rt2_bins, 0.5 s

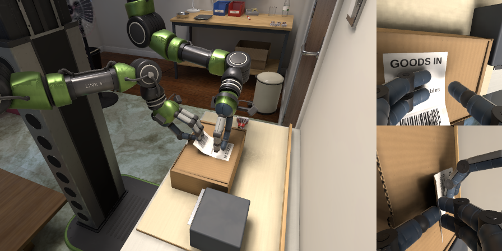R 407 -4 897, 85 0 -53, 53 -1 85, 0, tips 0 -6 144, 12 6 146, -12 6 146. L 477 -16 894, 0 -47 -88, 0 -88 47, 20, tips 0 19 146, 12 -18 147, -12 -18 146. Base. Camera 584 -501 1333, -30 74 -60, 93 37 -2

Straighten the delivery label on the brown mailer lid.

0 128 128 128 128 128 128 255 128 128 128 128 128 128 128 128 128 128 128 124 128 128 128 215 128 128 128 128 128 128 128 127 128 128 128 128
